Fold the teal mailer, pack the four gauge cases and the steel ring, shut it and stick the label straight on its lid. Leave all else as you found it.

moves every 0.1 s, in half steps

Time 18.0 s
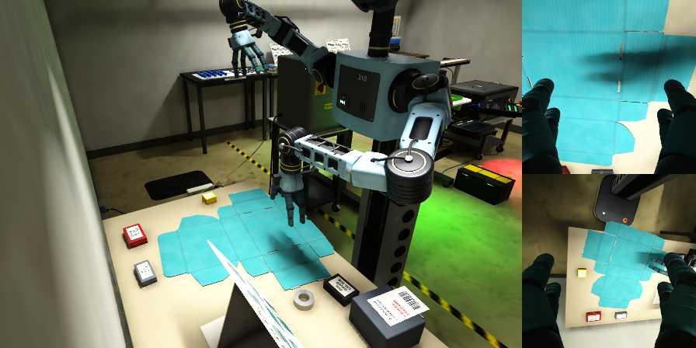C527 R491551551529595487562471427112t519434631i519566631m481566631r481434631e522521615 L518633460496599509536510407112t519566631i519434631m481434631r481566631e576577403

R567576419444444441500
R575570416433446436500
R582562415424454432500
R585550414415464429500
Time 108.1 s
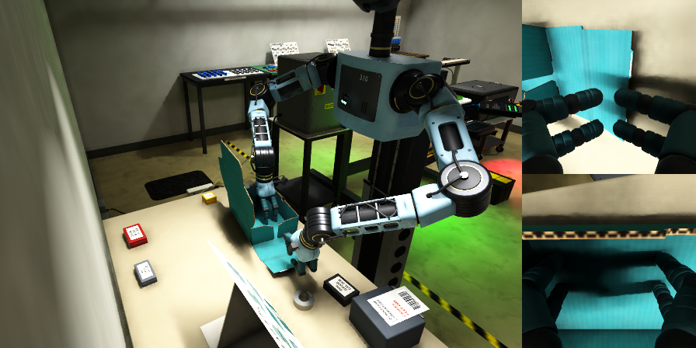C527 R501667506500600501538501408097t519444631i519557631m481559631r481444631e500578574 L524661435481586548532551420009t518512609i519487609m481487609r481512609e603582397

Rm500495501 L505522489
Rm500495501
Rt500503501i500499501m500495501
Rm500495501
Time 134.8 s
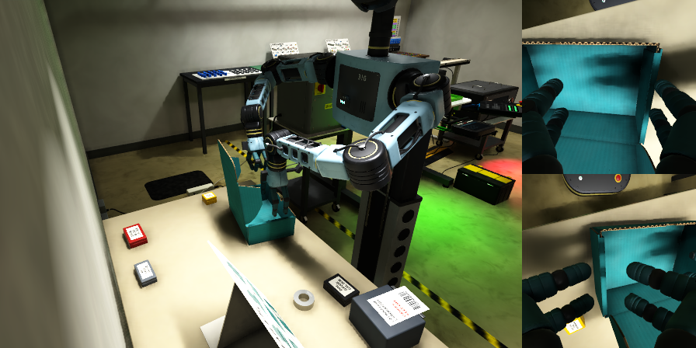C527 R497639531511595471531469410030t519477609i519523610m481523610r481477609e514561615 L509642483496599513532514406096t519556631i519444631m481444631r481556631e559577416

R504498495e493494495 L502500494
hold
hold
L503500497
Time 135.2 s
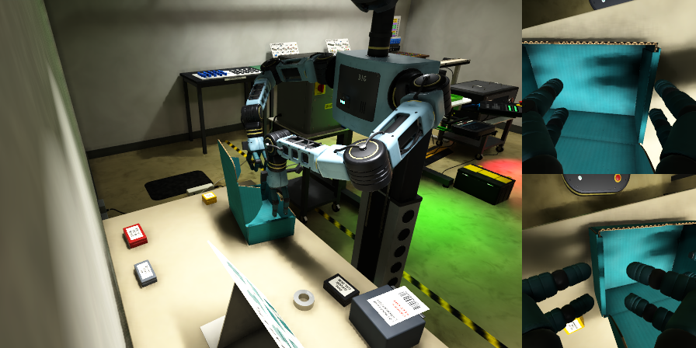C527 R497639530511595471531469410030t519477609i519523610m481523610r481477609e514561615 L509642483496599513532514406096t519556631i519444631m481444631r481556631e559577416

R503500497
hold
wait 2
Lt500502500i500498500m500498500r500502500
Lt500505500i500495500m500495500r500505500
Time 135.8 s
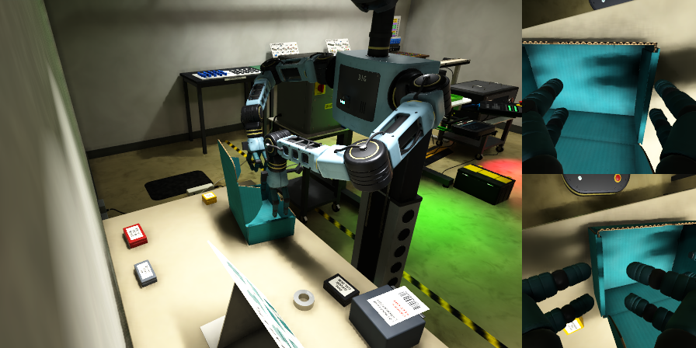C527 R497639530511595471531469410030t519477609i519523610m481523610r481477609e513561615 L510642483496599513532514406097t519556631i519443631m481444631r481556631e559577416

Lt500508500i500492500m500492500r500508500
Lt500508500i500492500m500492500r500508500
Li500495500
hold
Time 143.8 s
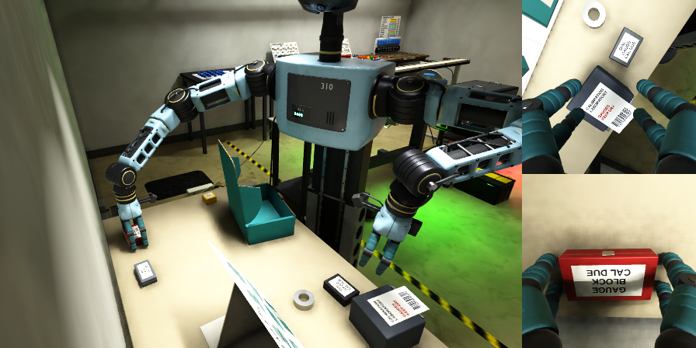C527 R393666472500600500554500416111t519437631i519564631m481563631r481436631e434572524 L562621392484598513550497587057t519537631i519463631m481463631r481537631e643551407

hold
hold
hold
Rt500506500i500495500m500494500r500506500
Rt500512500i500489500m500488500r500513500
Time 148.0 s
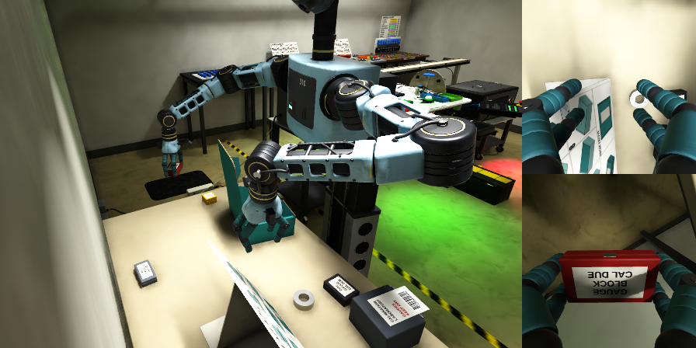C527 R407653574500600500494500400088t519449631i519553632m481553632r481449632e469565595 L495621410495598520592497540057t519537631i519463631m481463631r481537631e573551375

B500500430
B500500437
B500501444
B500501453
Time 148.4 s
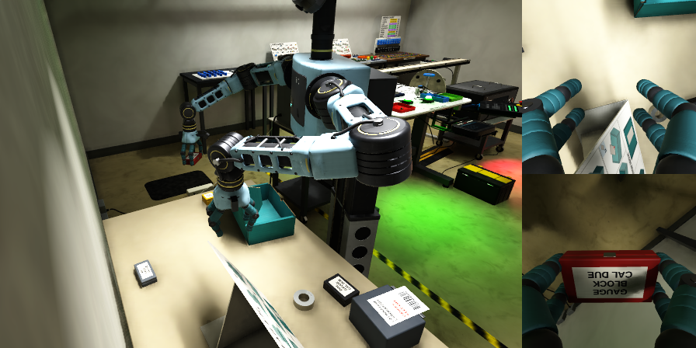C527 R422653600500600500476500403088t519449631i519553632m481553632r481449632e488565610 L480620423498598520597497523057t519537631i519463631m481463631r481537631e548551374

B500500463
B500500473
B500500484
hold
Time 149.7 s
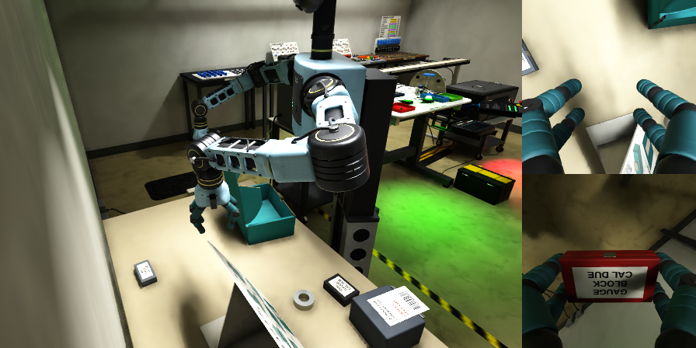C527 R433651601500600500474500403088t519449631i519553632m481553632r481449632e499564617 L467624428499598518598497521057t519537631i519463631m481463631r481537631e532554376

R565472380500478500500 L390562501488476500500
R572472372498476500500 L382566503488476500500
R574470368498476500500 L380566505486476500500
R574470368498476498500e490490496 L380566505486476502500
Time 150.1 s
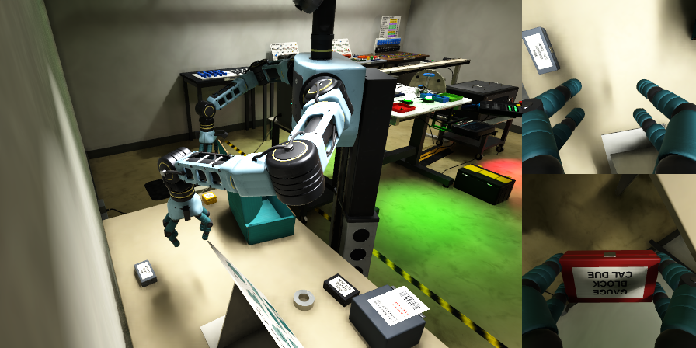C527 R443647582499600501486500401088t519449631i519553632m481553632r481449632e502562620 L449635428500599512594496533057t519537631i519463631m481463631r481537631e515563381

R574470368498476498500 L380566505486474502500
R574472372498476498500 L378566505486474502500e396542579
R565474388498478498500 L378566505486474500500
R555480407498482498500 L380564503486476500500
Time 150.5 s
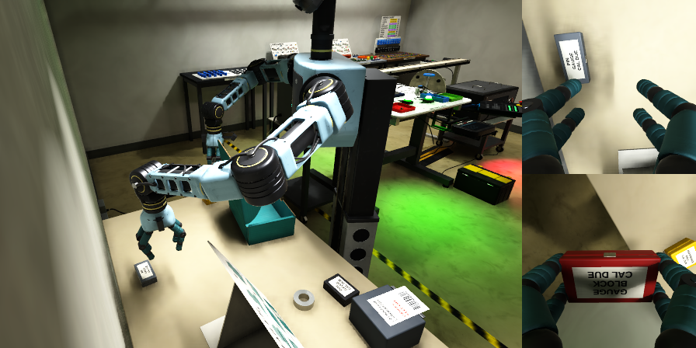C527 R452644564500600500497500400088t519449631i519553632m481553632r481449632e500561618 L432644429500600506589498545057t519537631i519463631m481463631r481537631e499571393

R536486439 L394556503488478500500
L416546504490482500500
R510496488500498500500 L446528502
hold
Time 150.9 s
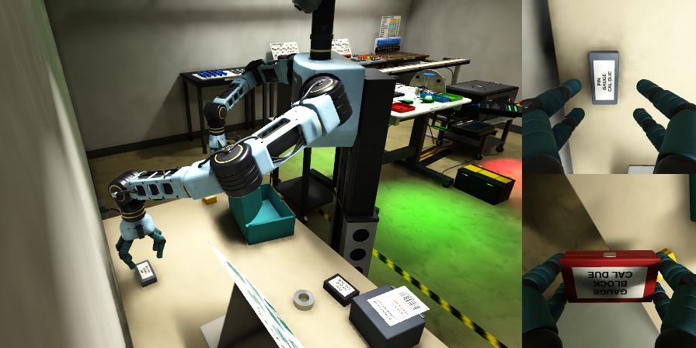C527 R456642557500600500502500400088t519449631i519553632m481553632r481449632e497562616 L416653429501600501584498554057t519537631i519463631m481463631r481537631e487575408

hold
hold
L502500498
hold
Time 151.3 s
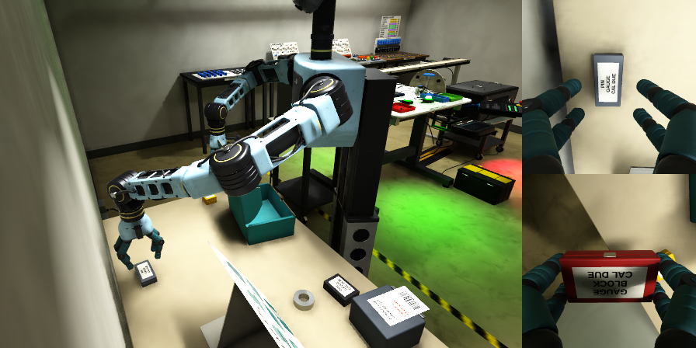C527 R456642557500600500502500400088t519449631i519553632m481553632r481449632e497562616 L415653429500600500584500554057t519537631i519463631m481463631r481537631e486575409

hold
hold
L502522498
L502544498
L502558498
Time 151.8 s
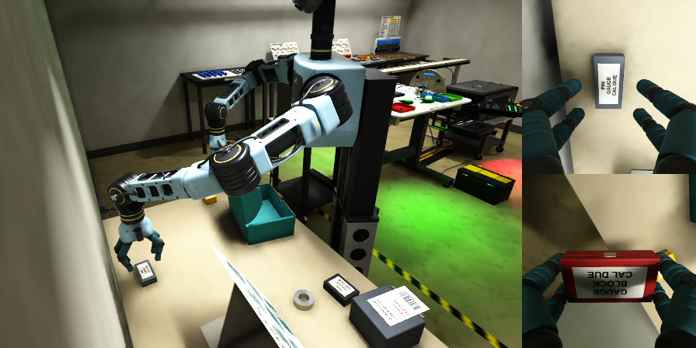C527 R456642557500600500502500400088t519449631i519553632m481553632r481449632e497562616 L415654429500600500584500554057t519537631i519463631m481463631r481537631e486577410

L502558500
L502552500
L502544500
L504532500
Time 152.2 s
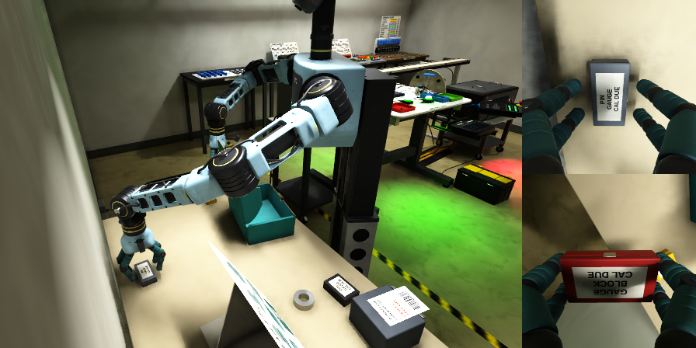C527 R456642557500600500502500400088t519449631i519553632m481553632r481449632e497562616 L415664429501600500584499554057t519537631i519463631m481463631r481537631e485580416

hold
hold
hold
hold
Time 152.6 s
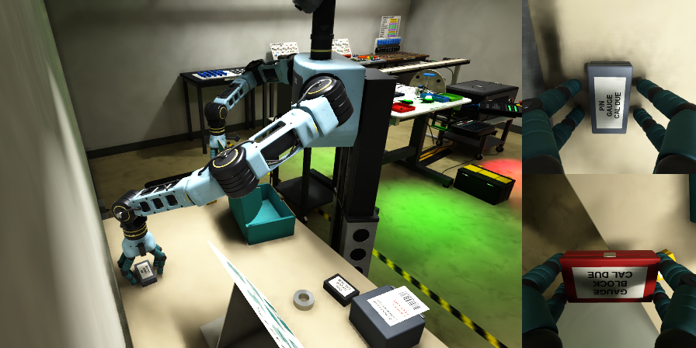C527 R456642557500600500502500400088t519449631i519553632m481553632r481449632e497562616 L415667429500600500584500554057t519537631i519463631m481463631r481537631e485581417

hold
Lt500488500i500512500m500512500r500488500
hold
Lt500489500i500512500m500512500r500488500
Lt500493498i500512497m500511497r500488497
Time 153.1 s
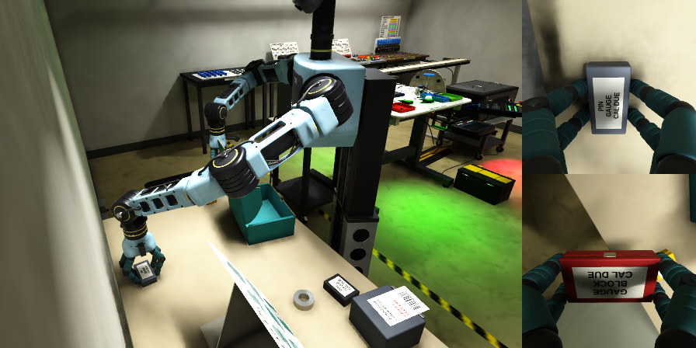C527 R456642557500600500502500400088t519449631i519553632m481553632r481449632e497562616 L415667429500600500584500554039t519527631i519472631m481472631r481528631e485581417

Lt500482493i500529489m500528489r500472489
Lt500471486i500544476m500543476r500457476
Lt500469485i500546473m500545473r500455473
Lt500470486r500456474
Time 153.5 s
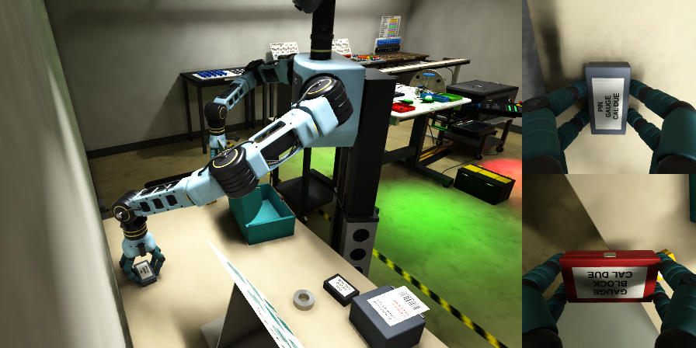C527 R456642557500600500502500400088t519449631i519553632m481553632r481449632e497562616 L415667429500600500584500554035t519525630i519473631m481474631r481525630e485581417

L502492500t500471487r500457475
L502486500
L502470500
L504452498
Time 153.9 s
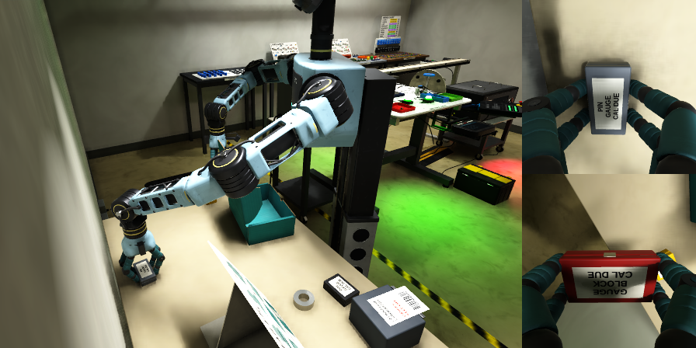C527 R456642557500600500502500400088t519449631i519553632m481553632r481449632e497562616 L415665429500600500584500554035t519524630i519473631m481474631r481525630e485581416

L504436498e503470468
L504426498
L504436500500500500500
L504456500
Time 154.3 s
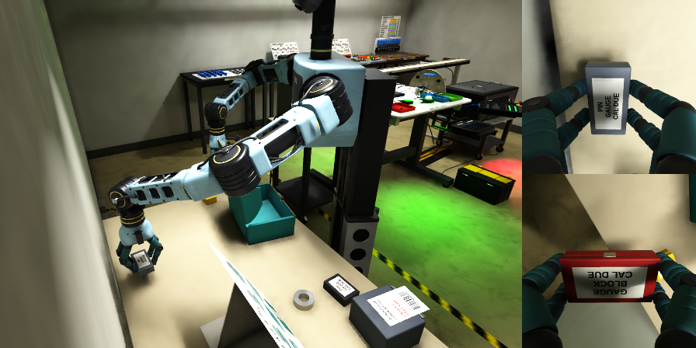C527 R456642557500600500502500400088t519449631i519553632m481553632r481449632e497562616 L415657429500600500584500554035t519524630i519473631m481474631r481525630e486576410

L504478500
hold
hold
hold
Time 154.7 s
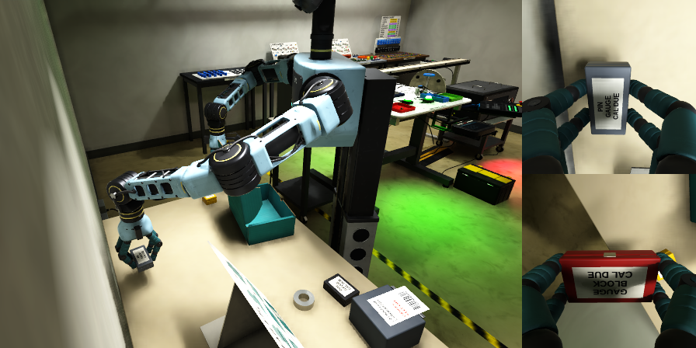C527 R456642557500600500502500400088t519449631i519553632m481553632r481449632e497562616 L415653429500600500584500554035t519524630i519473631m481474631r481525630e486575409

L522490501
L544484503
L574474504
L598466507
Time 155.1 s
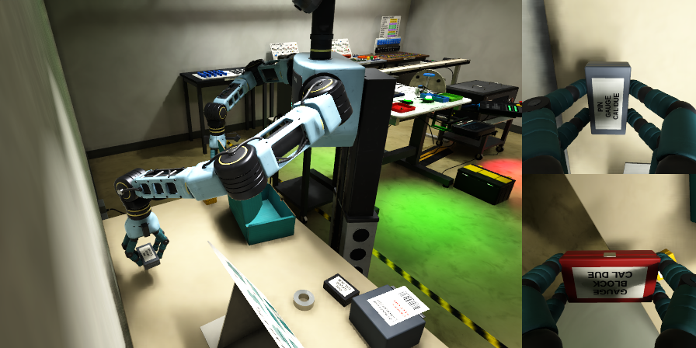C527 R456642557500600500502500400088t519449631i519553632m481553632r481449632e497562616 L422651429499600500584501554035t519524630i519473631m481474631r481525630e490575404

Rt500538496r500555488 L612462507
L616462507e566474428
L606464507
L588472506
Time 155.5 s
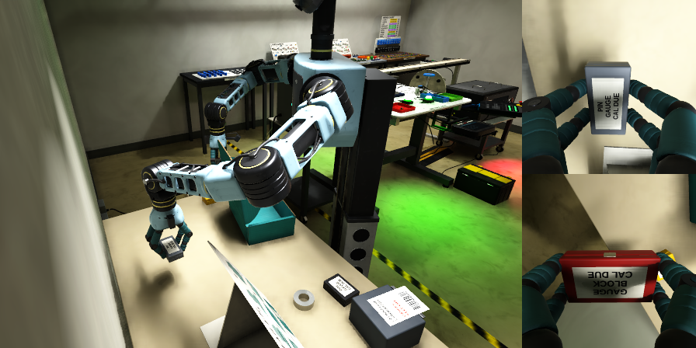C527 R456642557500600500502500400088t519449631i519553632m481553632r481449632e497562616 L436646430499600499584502554035t519524630i519473631m481474631r481525630e501571392

L560480506
hold
hold
hold
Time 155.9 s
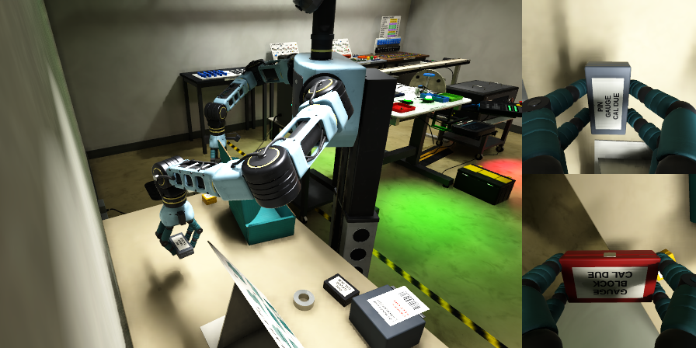C527 R456642557500600500502500400088t519449631i519553632m481553632r481449632e497562616 L443643431500600500584500554035t519524630i519473631m481474631r481525630e505569388

hold
hold
B497499503
B488494511
R504496500 B476488523
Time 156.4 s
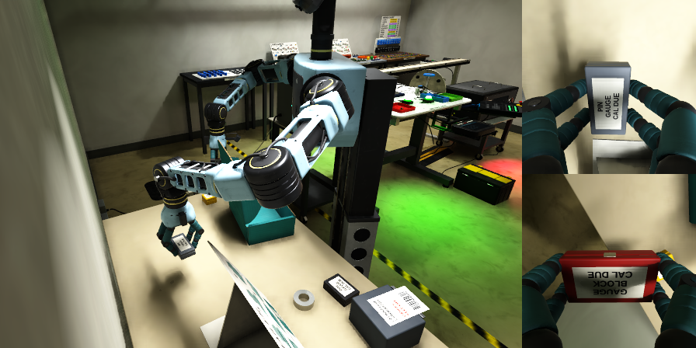C527 R456643556500600500503500400088t519449631i519553632m481553632r481449632e498562616 L445644430500600500583500555035t519524630i519473631m481474631r481525630e508569388

B464481535
B454476545
L510494505 B447472551
B445471553
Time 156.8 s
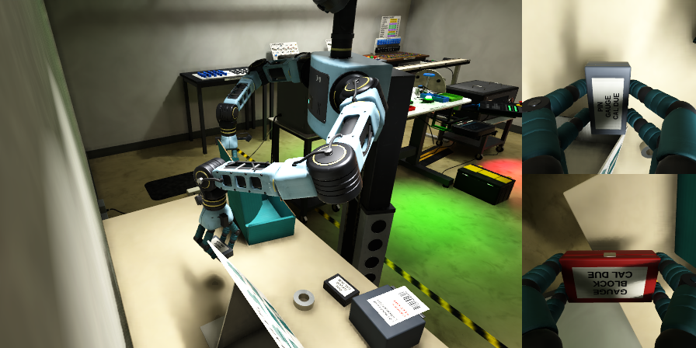C527 R470642554500600500515500401088t519449631i519553632m481553632r481449632e502562619 L474643427500600500576500565035t519524630i519473631m481474631r481525630e541569393

B446472552
B450474549
B457477542
B467483533
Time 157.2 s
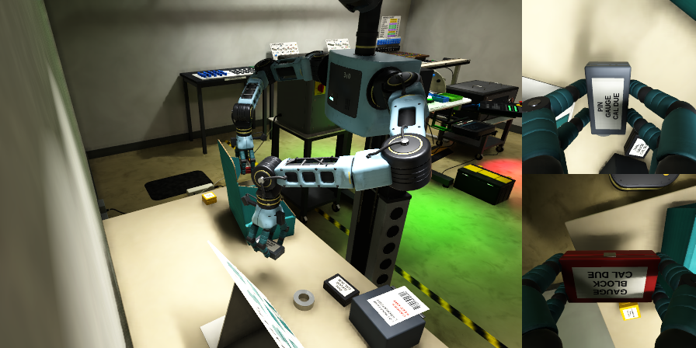C527 R484642553500600500529500404088t519449631i519553632m481553632r481449632e507562621 L507643429500600500566500575035t519524630i519473631m481474631r481525630e576569404

B479489521
hold
hold
hold
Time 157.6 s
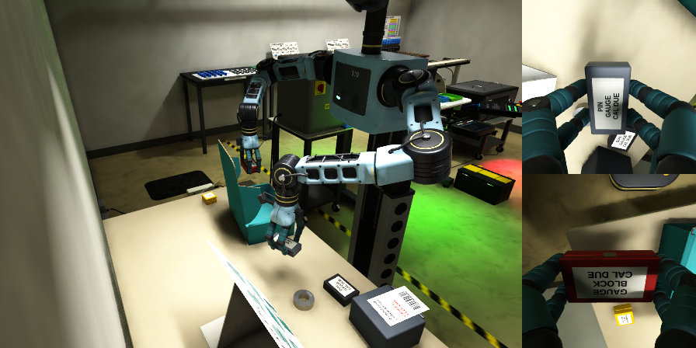C527 R487642554500600500533500406088t519449631i519553632m481553632r481449632e507562622 L514643430500600500563500578035t519524630i519473631m481474631r481525630e585569408

Lt500472488i500546472m500545473
hold
hold
hold
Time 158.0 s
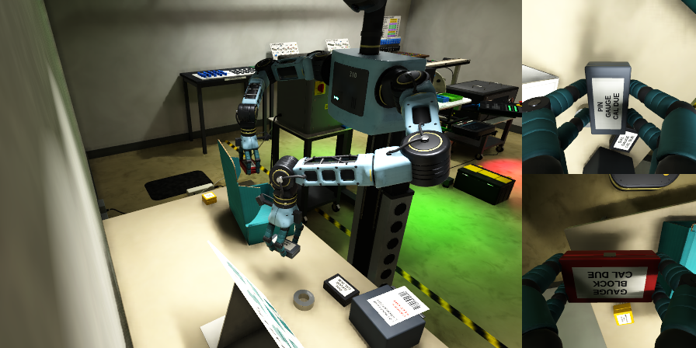C527 R487642553500600500533500406088t519449631i519553632m481553632r481449632e508562623 L514643430500600500563500578035t519525630i519474631m481474631r481525630e586569408

hold
hold
hold
hold
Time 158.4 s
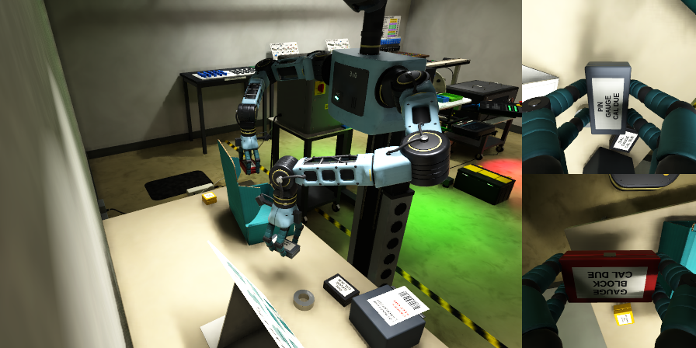C527 R487642553500600500533500406088t519449631i519553632m481553632r481449632e508562622 L514644429500600500563500578035t519525630i519474631m481474631r481525630e585569408

hold
R523498483
R542500460
R562500427
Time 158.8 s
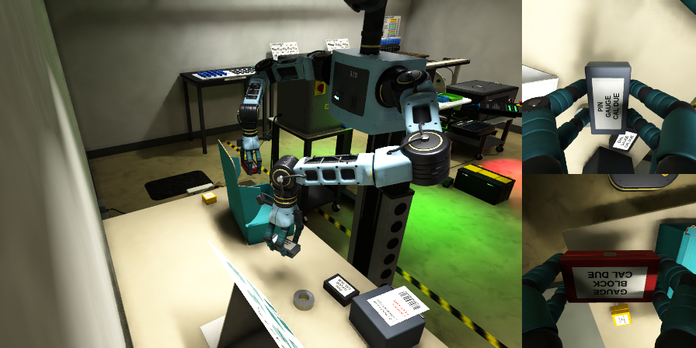C527 R489642551500600500533500406088t519449631i519553632m481553632r481449632e507563621 L514643430500600500563500578035t519525630i519474631m481474631r481525630e585569408

R572500398
R558500372
R535502355e455526365
R508502346e462522351
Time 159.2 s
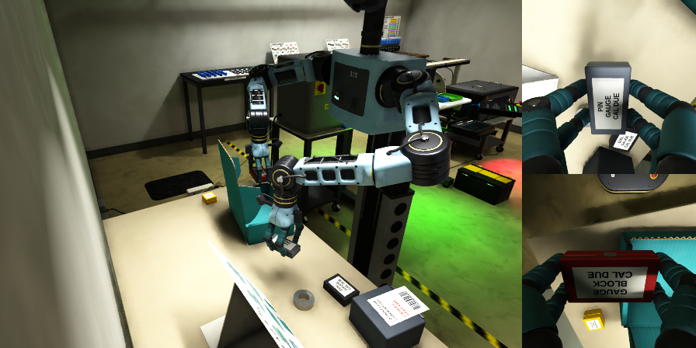C527 R497643533500600501533501406088t519449631i519553632m481553632r481449632e500567606 L514643430500600500563500578035t519525630i519474631m481474631r481525630e585569408

R486500344
R461502354
R441508375
R444534414
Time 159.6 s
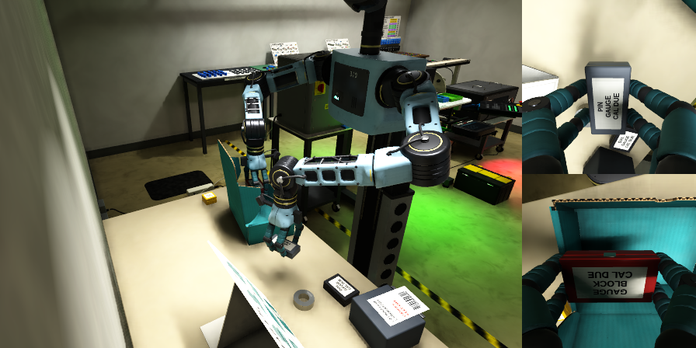C527 R493644510500600501533501406088t519449631i519553632m481553632r481449632e497570584 L514644429500600500563500578035t519525630i519474631m481474631r481525630e585569408

R458560451
R477582481
R488592498
R495586502
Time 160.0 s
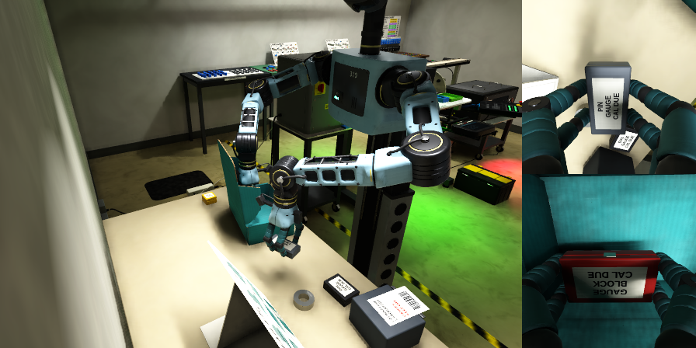C527 R487655503501600501533501406088t519449631i519553632m481553632r481449632e500575575 L514643429500600500563500578035t519525630i519474631m481474631r481525630e586569408

R498574506e515530482
R501554504497498501500
R500536506
hold
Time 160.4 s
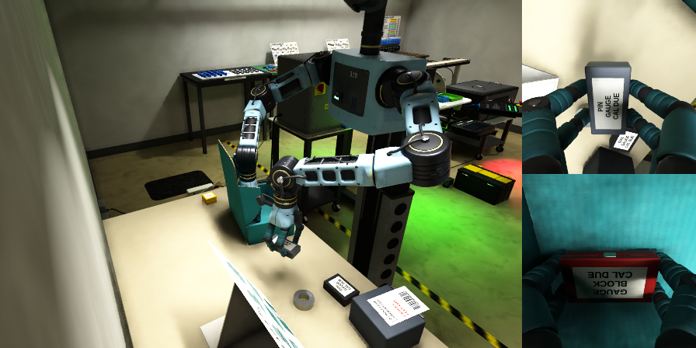C527 R487665503500600500533500406088t519449631i519553632m481553632r481449632e502580572 L514644429500600500563500578035t519525630i519474631m481474631r481525630e586569408

hold
hold
hold
R501502503t500530499i501456496m501455495r501543495
Rt500510501i500485501m500484501r500515501
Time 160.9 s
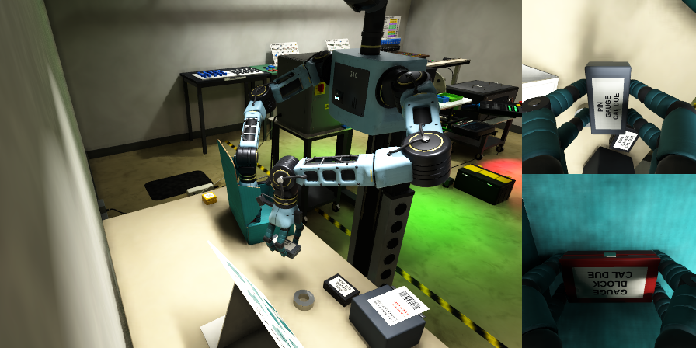C527 R487666504500600500534500406089t519449631i519553632m481553631r481449631e502580572 L514643429500600500563500578035t519525630i519474631m481474631r481525630e585569408

Rt500499500i500501500m500501500r500499500
Rt500497500i500503500m500503500r500497500
Rt500495500i500504500m500504500r500496500
Rt500492500i500507500m500507500r500493500
hold
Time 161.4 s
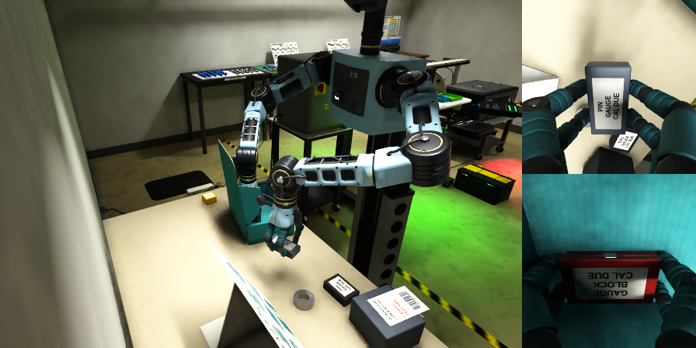C527 R487666504500600500534500406101t519442631i519559631m481559631r481443631e502580572 L514644429500600500563500578035t519525630i519474631m481474631r481525630e585569408

R501498503t500497500i500503500m500502500
Ri500499500
R501494503
R501488503 L504498506t500473489i500546471m500545472
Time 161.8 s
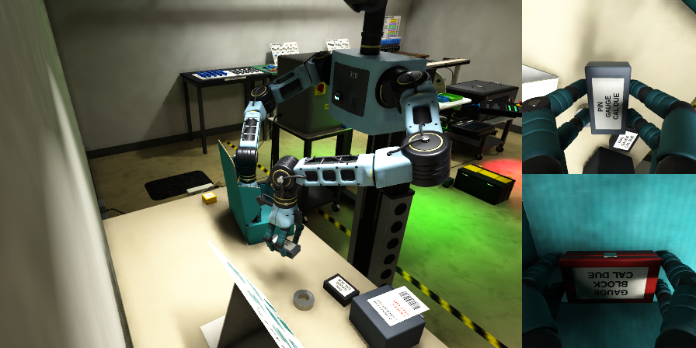C527 R487666504500600500534500406106t519439631i519561631m481561631r481439631e502580572 L514643429500600500563500578035t519525630i519474631m481474631r481525630e586569408

R501466503 L517498523500506500500
R504444501 L536498547500512500500
R510416497 L558498580500520500500
R521398495 L577498606500526500500
